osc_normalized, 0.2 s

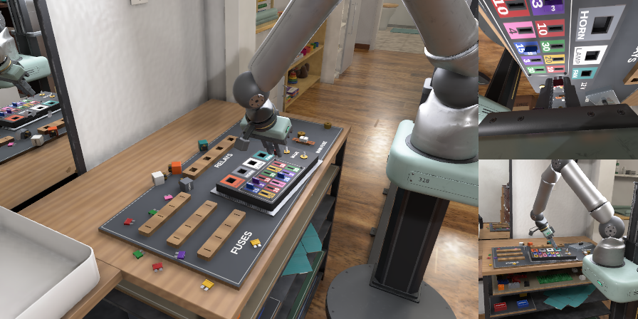R 185 -368 86, -51 7 -85, -7 -100 -4, 17. Base. Camera 948 -71 521, -77 -41 -49, -47 88 0

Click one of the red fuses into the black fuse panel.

[-0.017, -0.002, -0.079, -0.038, 0.138, -0.021, 1.00, 0.000, 0.000, 0.000]
